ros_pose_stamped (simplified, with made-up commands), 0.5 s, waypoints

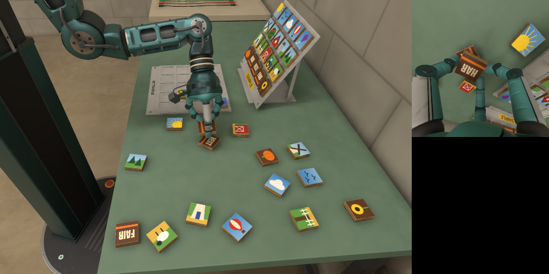R 453 99 883, 6 0 -100, -38 92 -2, 41, tips 0 -52 154, 15 9 151, -15 9 151. Base. Camera 603 -464 1378, -19 70 -69, 96 27 1
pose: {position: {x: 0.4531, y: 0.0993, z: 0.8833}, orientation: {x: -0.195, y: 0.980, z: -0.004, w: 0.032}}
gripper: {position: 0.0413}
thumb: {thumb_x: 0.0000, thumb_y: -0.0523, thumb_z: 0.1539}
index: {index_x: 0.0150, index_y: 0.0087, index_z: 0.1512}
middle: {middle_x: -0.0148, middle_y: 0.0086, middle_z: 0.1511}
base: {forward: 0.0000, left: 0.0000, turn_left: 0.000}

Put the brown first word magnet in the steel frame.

pose: {position: {x: 0.3257, y: 0.2557, z: 0.8873}, orientation: {x: -0.191, y: 0.976, z: 0.061, w: 0.082}}
gripper: {position: 0.0263}
thumb: {thumb_x: 0.0000, thumb_y: -0.0471, thumb_z: 0.1537}
index: {index_x: 0.0143, index_y: 0.0084, index_z: 0.1510}
middle: {middle_x: -0.0142, middle_y: 0.0083, middle_z: 0.1508}
